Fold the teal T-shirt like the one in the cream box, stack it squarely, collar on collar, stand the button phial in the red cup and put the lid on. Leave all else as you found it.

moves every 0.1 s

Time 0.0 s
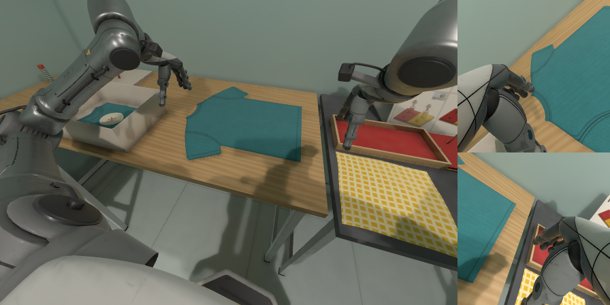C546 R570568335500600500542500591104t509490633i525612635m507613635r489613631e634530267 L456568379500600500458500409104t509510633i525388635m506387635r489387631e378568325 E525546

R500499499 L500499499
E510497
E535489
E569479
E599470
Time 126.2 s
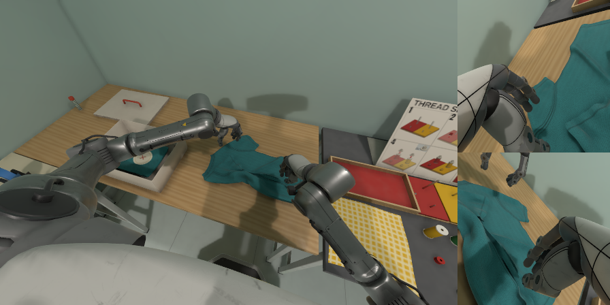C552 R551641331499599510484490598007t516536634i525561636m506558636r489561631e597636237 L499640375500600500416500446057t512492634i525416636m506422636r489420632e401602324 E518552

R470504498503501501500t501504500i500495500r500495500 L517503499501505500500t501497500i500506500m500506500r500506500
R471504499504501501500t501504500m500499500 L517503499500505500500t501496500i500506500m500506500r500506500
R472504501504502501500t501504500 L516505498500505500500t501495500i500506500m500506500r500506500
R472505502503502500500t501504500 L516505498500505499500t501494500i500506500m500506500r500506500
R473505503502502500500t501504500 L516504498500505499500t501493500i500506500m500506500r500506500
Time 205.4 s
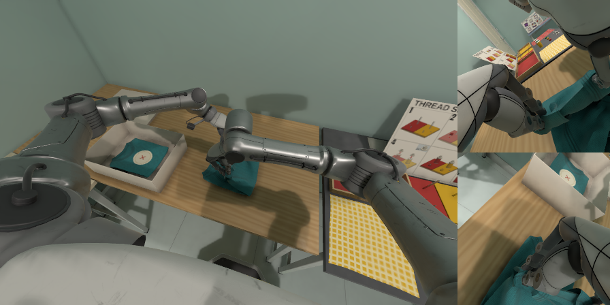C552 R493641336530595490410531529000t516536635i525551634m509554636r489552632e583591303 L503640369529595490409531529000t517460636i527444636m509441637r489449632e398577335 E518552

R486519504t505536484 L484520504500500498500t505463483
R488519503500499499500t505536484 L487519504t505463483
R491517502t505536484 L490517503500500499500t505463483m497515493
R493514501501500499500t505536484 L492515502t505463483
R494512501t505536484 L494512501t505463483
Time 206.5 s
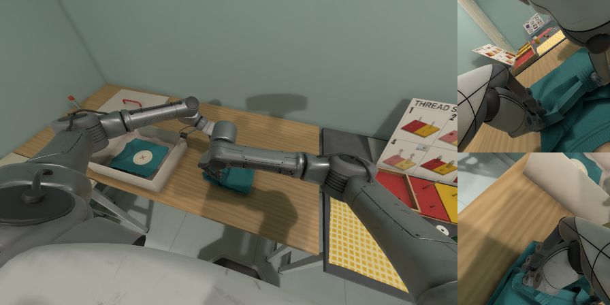C552 R486653338533594489410534529000t516536635i525551634m509554636r489552632e573595303 L495653372532594490410534529000t517460636i527444636m508442638r489449632e397586331 E518552

Rt505536484 Lt505463483
Rt505536484 Lt505463483
Rt505536484 L501498499t505463483
Rt505536484 Lt505463483
Rt505536484 L501499499t505463483
Rt505536484 Lt505463483e503499502
Rt505536484 Lt505463483
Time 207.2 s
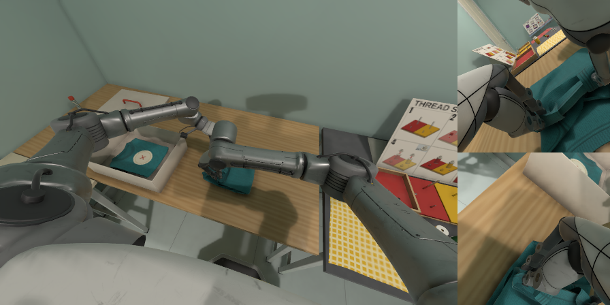C552 R486653339533594489410534529000t516536635i525551634m509554636r489552632e573595303 L495653372532594490410534529000t517460636i527444636m508442638r489449632e398585331 E518552

Rt505536484 Lt505463483
Rt505536484 Lt505463483
Rt505536484 Lt505463483
Rt505536484 Lt505463483
Rt505536484 Lt505463483
Rt505536484 Lt505463483
Rt505536484 Lt505463483
Rt505536484 Lt505463483
Rt505536484 Lt505463483
Rt505536484 Lt505463483
Rt505536484 Lt505463483
Rt505536484 Lt505463483
Rt505536484 Lt505463483
Rt505536484 Lt505463483
Rt505536484 Lt505463483
Rt505536484 Lt505463483
Rt505536484 Lt505463483
Rt505536484 Lt505463483
R499499500501500502500t505536484 L499498499501500501500t505463483
R497498500502500505500t505536484 L498497500501500504500t505463483
R496497500502500506500t505536484 L497497500502500506500t505463483
R496497500502500506500t505536484 L498497500502500506500t505463483
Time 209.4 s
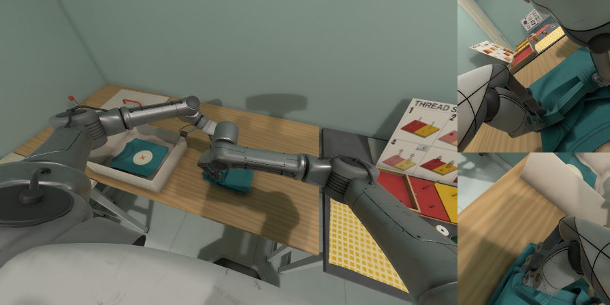C552 R485653339528595491409530529000t516536635i525551635m509554636r489552632e574597302 L494653372529595491409530529000t517460636i527444636m508442638r489449632e397583332 E518552

R497498500501500504500t505536484 L498497500502500504500t505463483
R498499500501500503500t505536484 L499498499501500503500t505463483
Rt505536484 Lt505463483
Rt505536484 Lt505462483
Rt505536484 Lt505462483
Rt505536484 Lt505462483
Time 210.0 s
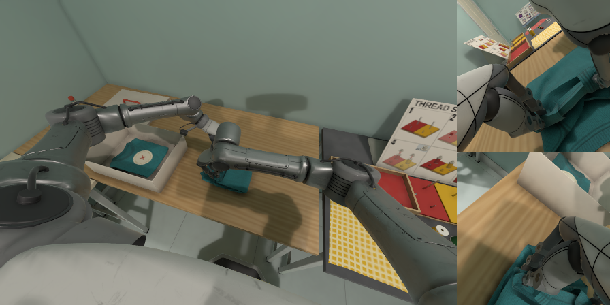C552 R483653340523597493408524529000t516536635i525551635m509554636r489552632e575598301 L493652372523597492408525529000t517460636i527444636m508442638r489449632e397581333 E518552

Rt505536484 Lt505462483
R501498499500500501500t503529488i497490495m497494496r500504501 L500498499501500501500t503470487i494514494m498509494r500495500
R501498499501500503500t500508496i500510501m498509499r500516501 L500498499501500503500t500494495i499495499m499492498r500481502
R501499498501500504500t497486499i501527502m500525500r500527501 L501498499501500504500t497517499i499478500m499481499r500471500
R501499498501500504500t497479499i500524500m499522499r500527499 L501499499501500504500t496524499i500475499m499477499r500478500
R501498499502500504500t496477501i499524499m499517499 L501499498502500504500t496526500i499477499m499481499r500490498
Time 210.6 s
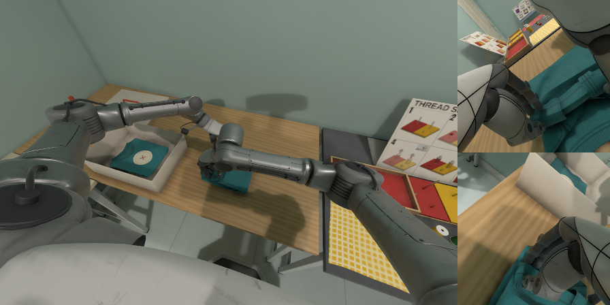C552 R483653339518598494407519530030t515527634i526573636m508574636r489577633e577599299 L493652373519598494407520529030t515471634i526426636m507425636r489423632e397579334 E518552

R501498499502500504500t498490500i499512499m499510499 L501498498502500504500t498512499i499490499m499491499r500493499
R501499499501500504500i499506500m500506500 L501498498501500504500t500503500
R501499499501500504500t500501500m500503500 L501498499501500504500
R501499498501500504500i500499500 L501498499502501504500i500501500
R501499498502500504500 L501499499502501504500
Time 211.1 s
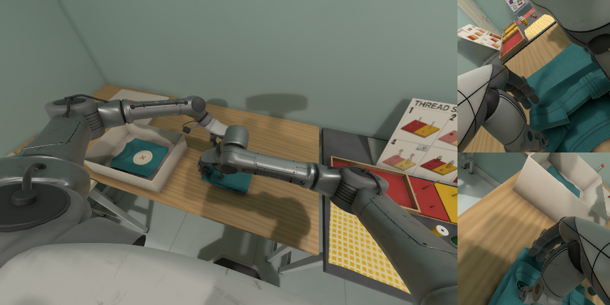C552 R483652340511599496405512530050t513518634i524584636m507584635r489584631e580602297 L493652373512599496406512530051t513483634i525416635m506416635r489416631e398576336 E518552

R501499499502500504500 L501499499501500504500e505494505
R501499499501500503500 L501498498501500504500
R501499499501500503500 L500498499502500504500
R501498499501500504500 L500499499502500504500
R501499498501500503500
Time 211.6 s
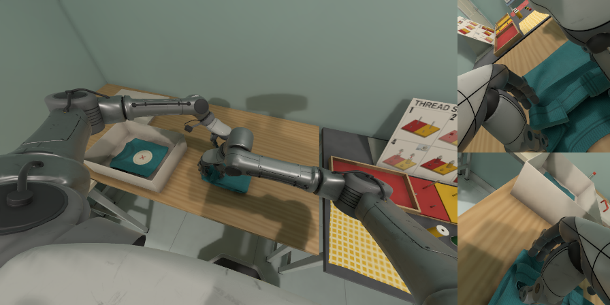C552 R483652340504600498405505530049t513518634i525584635m507584635r489584631e583604295 L493652373504600499405504531050t513483634i525416635m506416635r489416631e400573337 E518552

hold
L501498498
R500499499
hold
R501501499501500502500 L500501498501500502500
R501504499502500505500 L500503497502500505500
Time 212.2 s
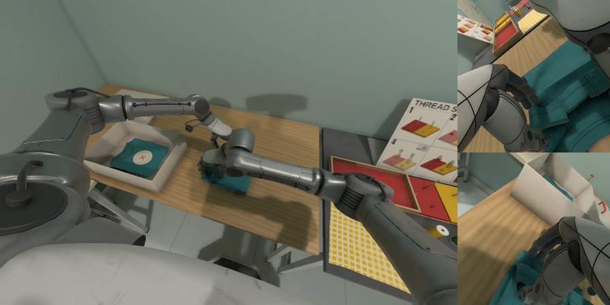C552 R483652340502600499405502530049t513518634i525584635m507584635r489584631e584605294 L493652373503600499405503531050t513483634i525416635m506416635r489416631e400572338 E518552

R501504499502500506500 L499502496502500506500
R499502500502500505500 L498501497502500505500
R494501501501500503500 L493500499501500503500
R489499502 L488498502
R487497503500500501500 L487497504
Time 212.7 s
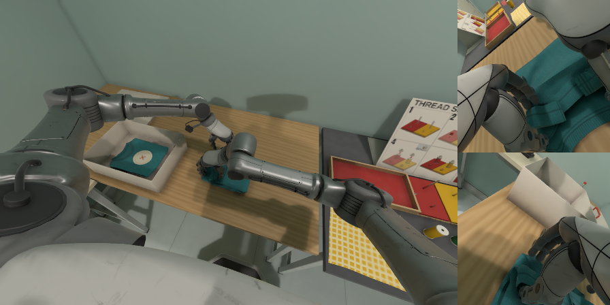C552 R480654341495600501405495530049t513518634i525584635m507584635r489584631e583608292 L489653373496600502405495531050t513482634i525416635m506416635r489416631e399571338 E518552

R488496503 L489496503
R490495502 L490495502500500501500
R490494502 L490495502
R489496502 L489496502
R488498503 L487498503
